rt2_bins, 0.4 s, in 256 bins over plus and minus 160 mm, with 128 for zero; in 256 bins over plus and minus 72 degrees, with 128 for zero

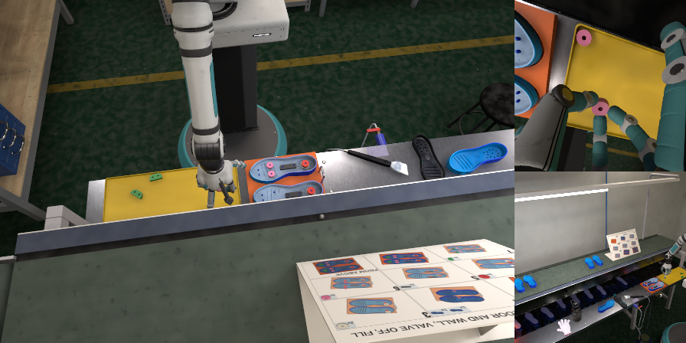R 542 -56 84, 0 -1 -100, -60 -80 1, 19, tips 0 -17 146, 98 -32 140, 10 14 146, -10 14 146, -98 -32 140. Base. Camera 962 6 1035, -43 6 -90, 14 99 0

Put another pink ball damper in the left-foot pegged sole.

0 148 212 126 128 127 157 248 128 128 128 128 128 128 128 128 128 128 128 128 128 128 128 128 128 128
